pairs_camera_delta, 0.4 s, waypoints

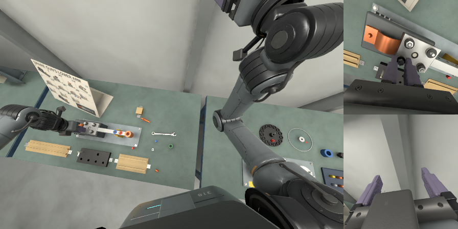R 154 -301 266, -21 -88 44, 98 -20 6, 94. L -541 93 683, 0 31 95, 100 -6 2, 19. Base. Camera 827, 0 -31 -95

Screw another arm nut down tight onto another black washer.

R: position x=+0 y=+0 z=+0 | L: position x=+0 y=+0 z=+0 rotation rx=+0.0 ry=-16.6 rz=-51.0 | base forward=+0 left=+0 turn_left=+0.0
